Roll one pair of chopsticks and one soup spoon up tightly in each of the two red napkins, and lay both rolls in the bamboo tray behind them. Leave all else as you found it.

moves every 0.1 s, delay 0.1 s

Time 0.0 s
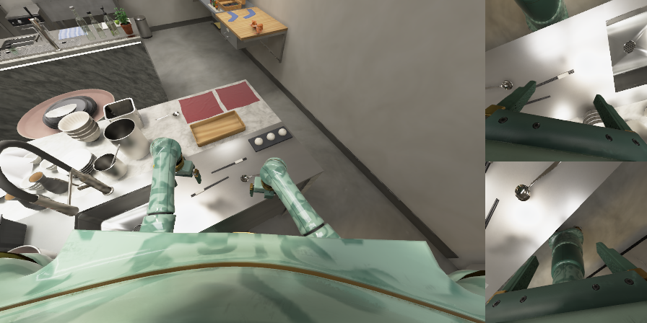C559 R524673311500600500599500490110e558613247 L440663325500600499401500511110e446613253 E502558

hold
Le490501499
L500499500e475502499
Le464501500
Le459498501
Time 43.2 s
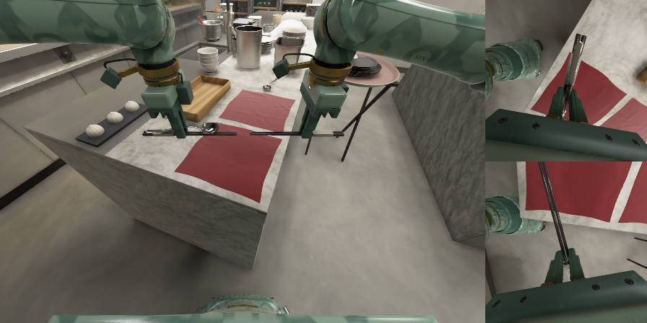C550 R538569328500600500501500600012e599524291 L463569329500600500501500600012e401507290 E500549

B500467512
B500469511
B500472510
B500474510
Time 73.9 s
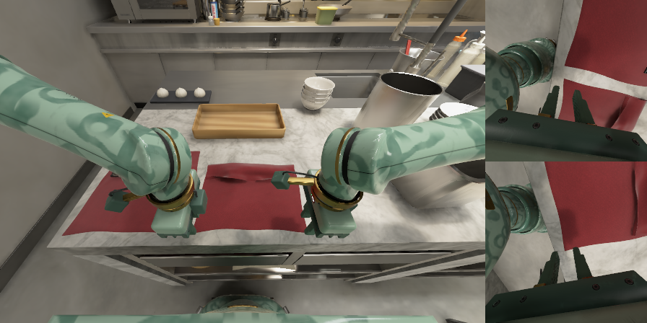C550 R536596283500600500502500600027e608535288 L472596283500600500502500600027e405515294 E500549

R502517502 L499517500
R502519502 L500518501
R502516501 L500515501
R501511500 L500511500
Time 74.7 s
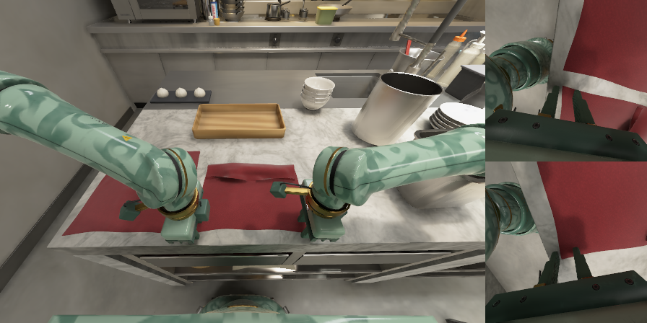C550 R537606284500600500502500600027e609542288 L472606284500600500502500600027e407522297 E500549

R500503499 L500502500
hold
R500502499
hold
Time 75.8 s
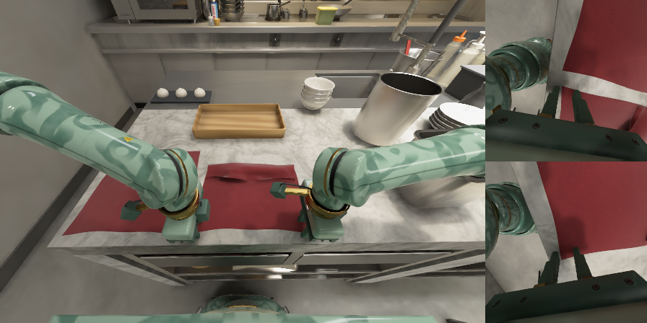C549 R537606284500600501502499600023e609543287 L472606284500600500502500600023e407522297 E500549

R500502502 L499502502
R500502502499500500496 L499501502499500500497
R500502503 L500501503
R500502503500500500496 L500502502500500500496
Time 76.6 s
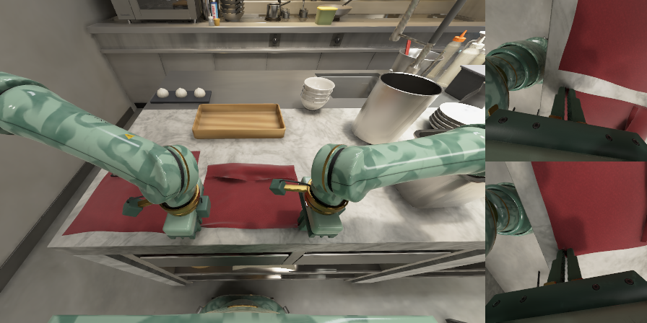C549 R537606286500600500502500600006e609543288 L472606286500600500502500600007e406522297 E500549

R500502503
R501502502500500500505 L499502502500500501505
R501502502
hold
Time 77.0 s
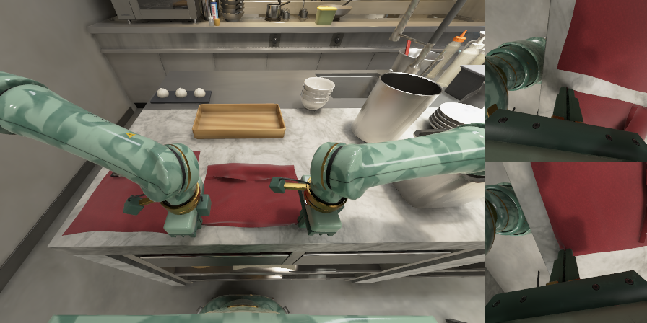C549 R537606287500600501502499600004e609543288 L472606287499600500502500600004e406522297 E500549

L500501501
R500502501500501500495 L500501501500500500495
hold
R500502500
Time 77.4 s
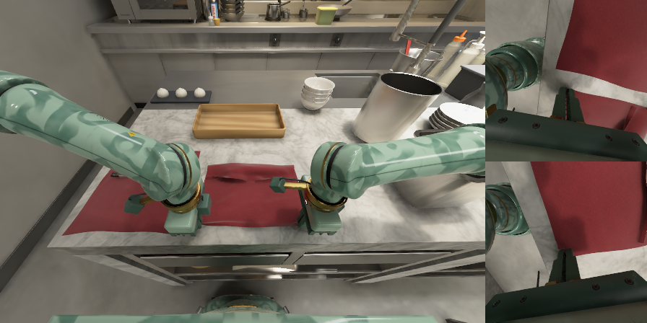C549 R537606287500600501502499600002e609543287 L472606287499600500502500600004e406522297 E500549

hold
hold
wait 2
R500501500 L499500500
R500499500 L499499500
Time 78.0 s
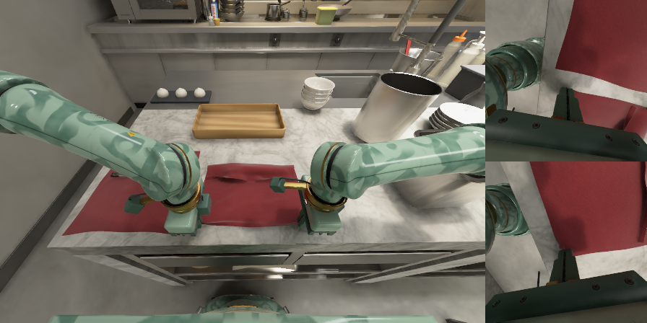C549 R537606287500600501502499600002e609543288 L472606287499600500502500600002e406522297 E500549

hold
hold
hold
R500499500 L500498500
R500492502499500500500 L500492502
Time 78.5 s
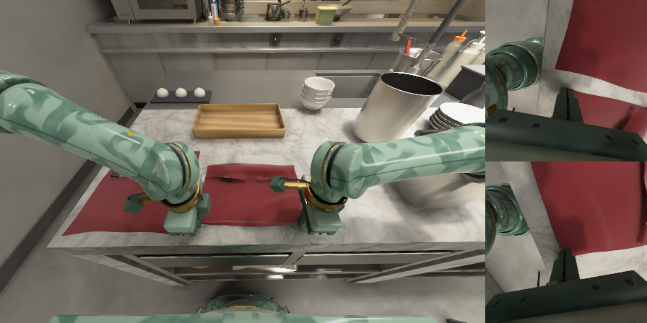C549 R537606287500600500502500600002e609542287 L472606287499600500502500600002e406522297 E500549

R501484504 L500484505499500500500
R501478509 L501477510
R501474514 L501473515
R501473518 L501472519
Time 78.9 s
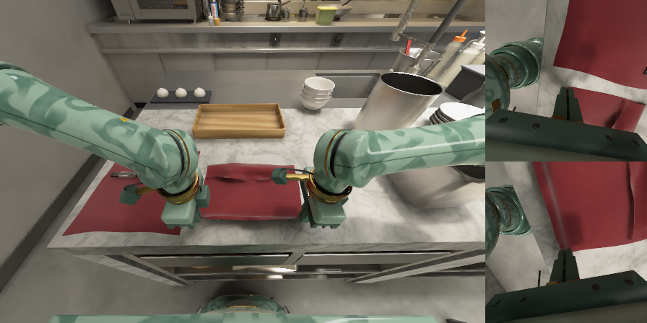C549 R537599290500600500502500600002e610536287 L472598290500600499502501600002e405516294 E500549

R501473520 L500473522
R501475522 L500475524
R501477525 L501477526
R501480526 L501478527
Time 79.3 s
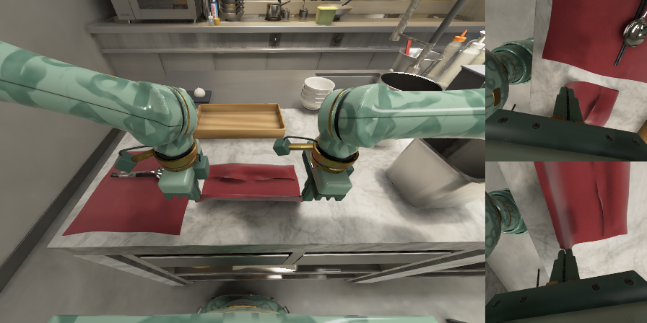C549 R538588299500600499502501600002e609530287 L472587300500600499502501600002e404511292 E500549

R501483527 L501480528
R501487529 L500485529
R501491530 L500490531
R501495532501500501500 L500495533
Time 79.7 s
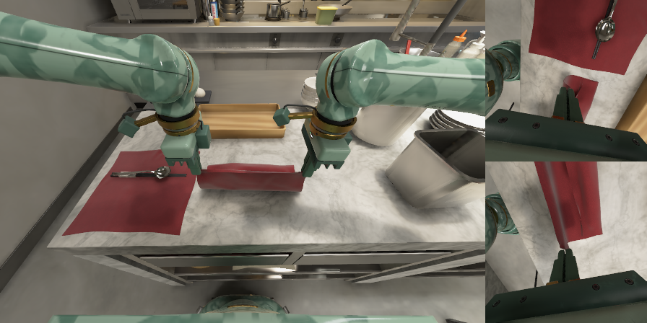C549 R538581311500600499502501600002e607527288 L473580313500600499502501600002e406510292 E500549

R501500533 L501499533
R501505532 L500505533
R501509530 L500509532
R501514528 L500515530
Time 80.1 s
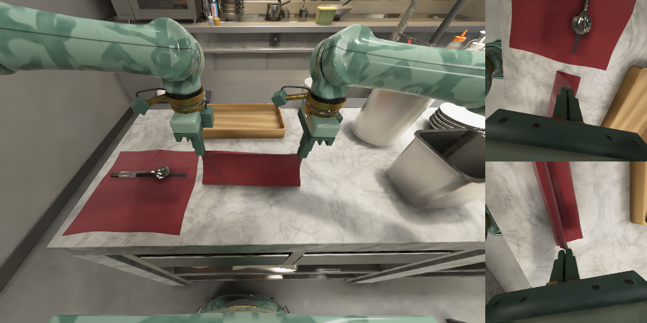C550 R538581323499600499502501600002e604529290 L473580325500600499502501600002e409513295 E500549

R501518527 L500519528
R501521525 L500522526
R500522523 L500523525
R500523520501500499500 L500524522
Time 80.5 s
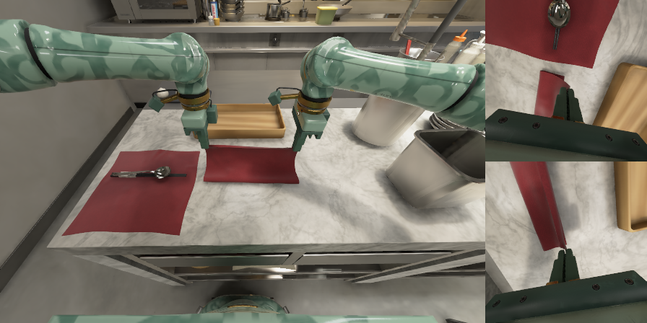C550 R539588335499600499502501600002e599534294 L474587337500600498502502600002e413520299 E500549

R501523517 L500524518
R501523513 L500524514
R500523510 L500524511
R500519509 L500520510
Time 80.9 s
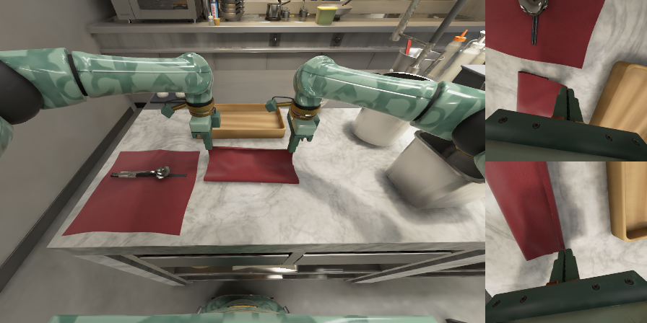C550 R539598342499600499502501600002e595541296 L474597345500600499502501600002e418528302 E500549

R501514509 L499515510
R501508509 L499509510
R501504509 L500505509
R500502505 L500502505
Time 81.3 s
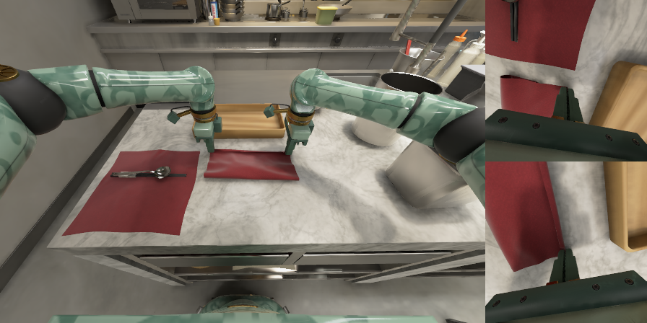C550 R539604347499600499502501600002e593545297 L474604350500600499502501600002e420533304 E500549

hold
hold
hold
R501499500500500500510 L500499500500500500510
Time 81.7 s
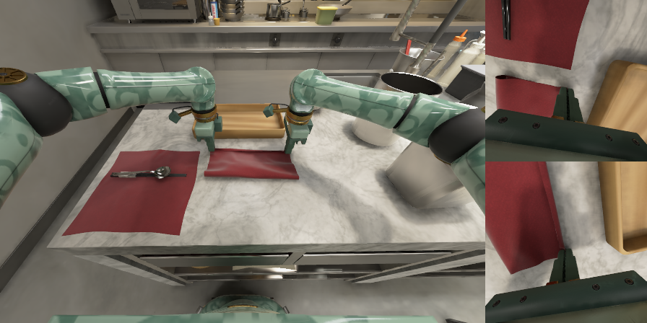C549 R539604348500600500502500600002e592546298 L474605351500600499502501600002e421534304 E500549

R501498500500500500514 L500498500500500500514
hold
R499496499 L500496499
R499488498 L500488498
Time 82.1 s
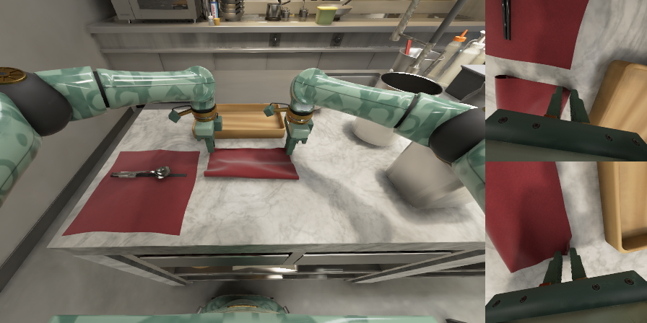C550 R539604348500600500502500600016e592545298 L474604351500600499502501600016e421533304 E500549

R500480496 L500479495500500500540
R500482490 L500482488500500500540
R500489483500500500540 L500489481500500500540
R500494479500500500540 L499495477500500500535e487487494
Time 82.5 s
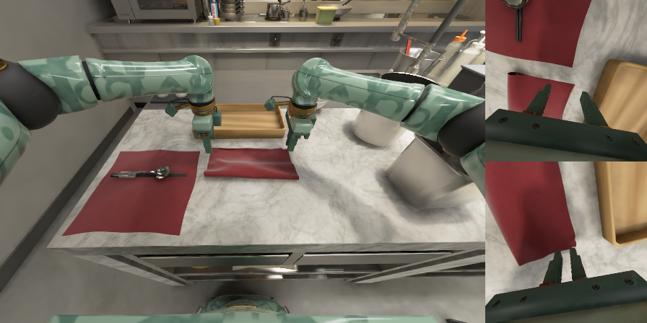C550 R539598346499600500502500600016e593542297 L474598349500600499502501600056e419530303 E500549

R500496477499500500540 L499496475e487488494
R500497476499500500535 L499496475
R500496476 L499496475
R500496477 L499497475
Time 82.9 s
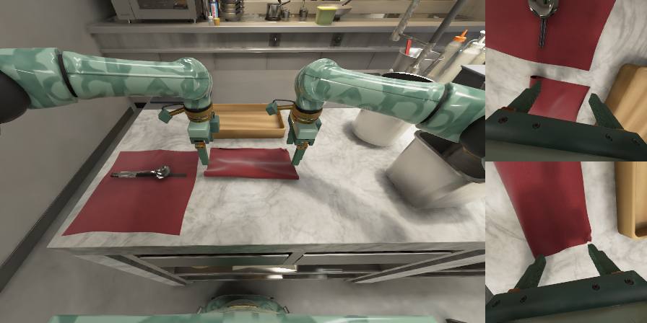C550 R539596337499600500502500600091e598540295 L473596339500600500502500600091e414525301 E500549

R500497479 L499497477
R500498486 L500498486
L500499494
hold
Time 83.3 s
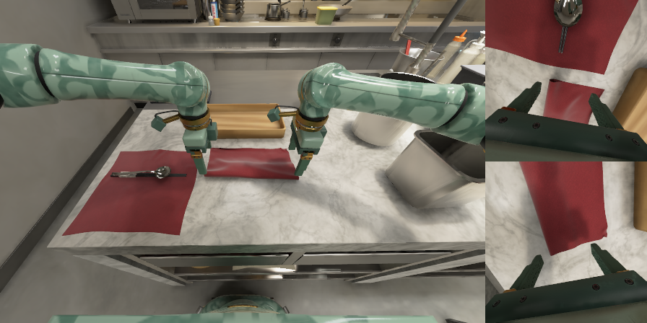C549 R539595329499600500502500600091e602538293 L473595331500600500502500600091e410523299 E500549

hold
hold
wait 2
R499499499
hold
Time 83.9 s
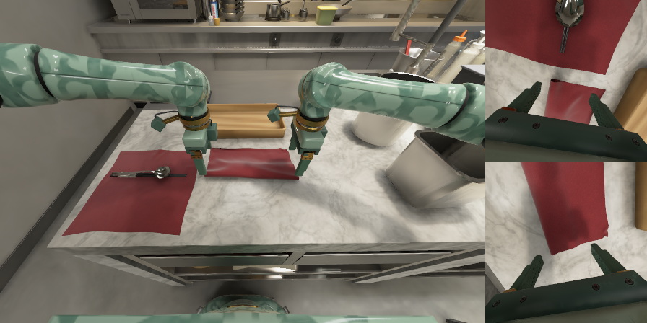C550 R539595329499600499502501600091e602538292 L473595330500600499502501600091e410523299 E500549

hold
hold
R500504500 L500504500
R500512500 L500512500
R500519500 L501519500
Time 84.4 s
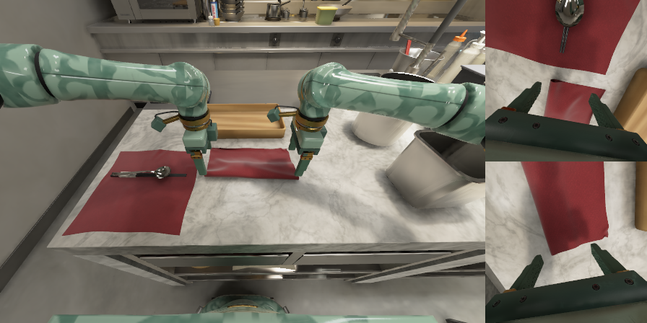C549 R539595329499600499502501600091e602539293 L473596331500600499502501600091e410523299 E500549

R501521499 L501521500
R501518499 L500517499
R500512499 L500511499
R499507499 L500506499
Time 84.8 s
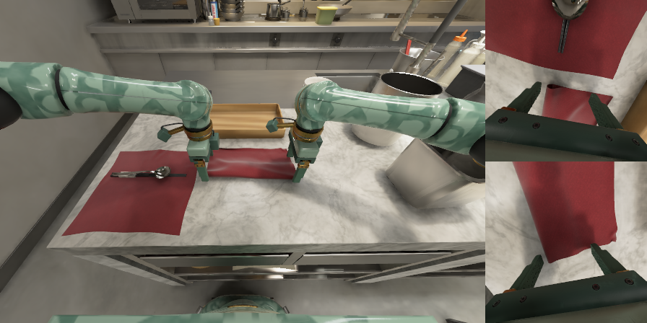C550 R539604329499600499502501600091e602544292 L473604330500600499502501600091e411529300 E500549

R500503500 L500504499
R500502500 L500503499
R500502499 L500502500
R500503499 L500502500
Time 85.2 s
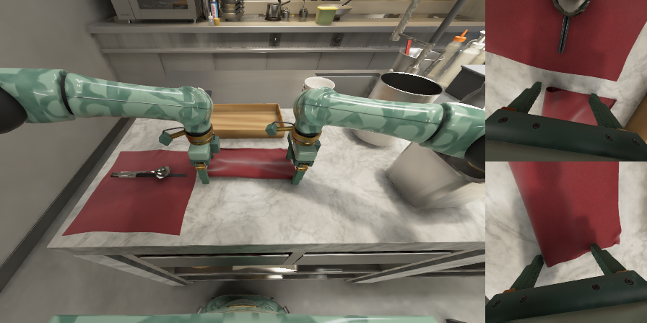C550 R539606329499600499502501600091e602545293 L473606330500600499502501600091e411530300 E500549

hold
hold
hold
R500503499499500500491 L500502499499500500491
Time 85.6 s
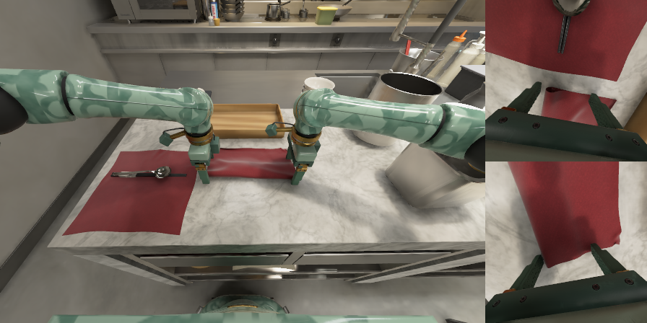C549 R539606329499600500502500600091e602545293 L473606331500600500502500600091e411530301 E500549

R500503498499500500483 L500501499499500500483
L500501498
R500502497499500500492 L499501497499501500492
R500502497
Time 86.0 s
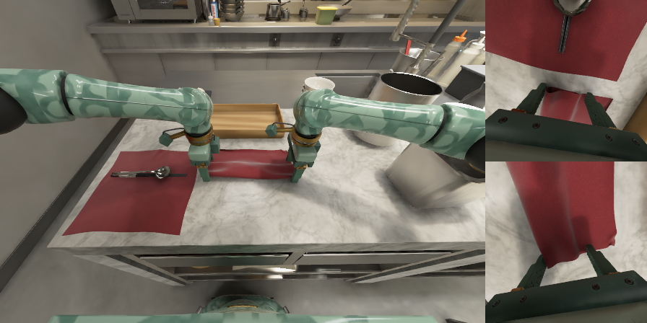C549 R539606329499600501502499600066e602545292 L473606330500600500502500600066e411530300 E500549

R500502497498500500493 L500501498499500500494
L500501498
R500503497499500500494 L500501497500500500493
hold
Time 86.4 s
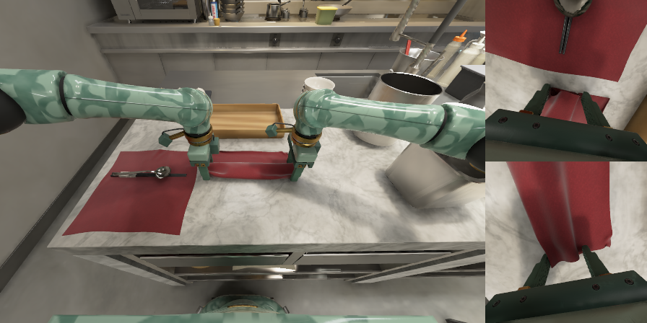C549 R539606328499600500502500600054e602545292 L473606330500600500502500600053e410530300 E500549

R500503497499500500493 L500501498499500501494
R500502497 L500501498
R500502497498500500494 L500501498499500500494
L500501497
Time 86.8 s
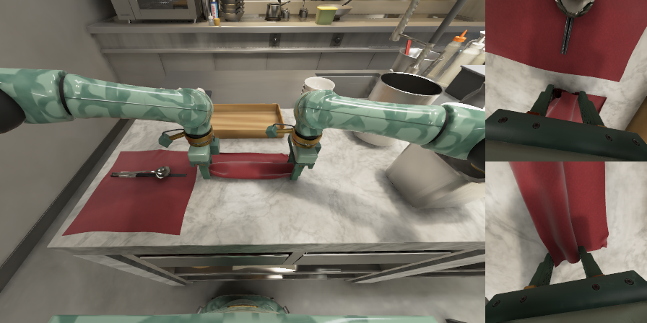C549 R539606328499600501502499600041e602545292 L473606329499600500502500600042e411530300 E500549

R500503497499500500494 L500502497500500500494
hold
R500503497499500500494 L500501498499500500494
L500501498
